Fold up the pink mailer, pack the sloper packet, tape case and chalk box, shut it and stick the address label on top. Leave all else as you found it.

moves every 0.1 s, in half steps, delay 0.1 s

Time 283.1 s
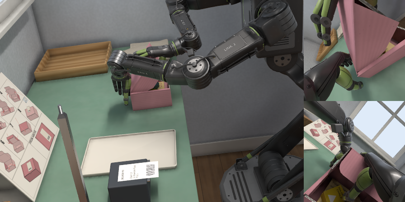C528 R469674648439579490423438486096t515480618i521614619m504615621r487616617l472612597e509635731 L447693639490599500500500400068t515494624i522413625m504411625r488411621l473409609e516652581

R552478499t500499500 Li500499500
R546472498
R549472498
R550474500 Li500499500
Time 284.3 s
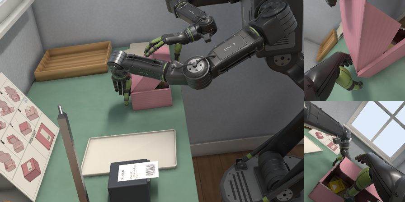C528 R485662648442581490420441485096t515486622i521607624m505607625r487607621l472600604e508630729 L448693639490599500499500400069t515494624i521410626m504411625r488411621l473409609e516652581

R471442505t500511502i500489501m499487500r500487500l500498501e506464521 Le498500504
R478494504t500505501i500490500m500488500r500488500l500494503e502490513
R495540504t500494498i500490499m500488499r500488500l500489503e502522506 Le500500503
R501556504499500498500i500490500m500495500r500495500e502536503
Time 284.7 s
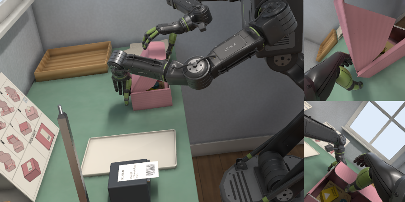C528 R481656649443581490420442484080t515496625i521592626m504591625r487591621l472594608e509623732 L448693639490599500499500400068t515494624i521411626m504411625r488411621l473409609e516652581

R498548504499500496500i500496500m500495500r500495500l500495501e504530505 Li500501499
R491542502501500494500t500505501m500500501r500496500e502522503
R488540501502500493500t500519504i500495500m500497500e502518503 Li500500499
R487538500501500492500t501536503i500486499m500493499e502518503 Li500499500
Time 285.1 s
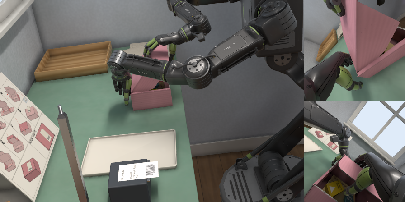C528 R480666650445583490418444485080t515491624i521586626m504586625r487585622l472586609e509630733 L448693639490599500499500400068t515494624i521413625m504411625r488411621l473409609e516652581

R490534500501500492500t502540499i499480497m500490498r500497500l500497500e501510502
R496544501504500485500i499474497m500488498r500494500 Li501499501
R497554500506500481500t501529497i500476498m501488499r500495500
R496556501504500479500
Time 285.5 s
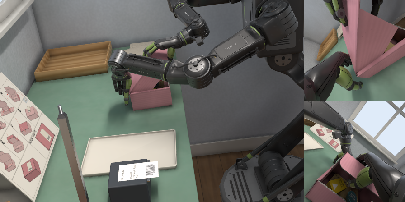C528 R479670649447584490417446485058t517516625i520590625m503589625r487586622l472583609e510632733 L447693639489599500501500400068t515494624i518411625m504411625r488411621l473409609e516652582

R498554501506500478500t500521498m501486499r501495500 Li503500500
R496556501506500475500t500514500i500477500m501487500r501495500l500498500 Li505500500
R498558501507500470500t499509500i500479500m501487499r501496500l500499500 Li506500500
R514554505510500460500t499507501i500479501m501487500r501496500 Li508500501
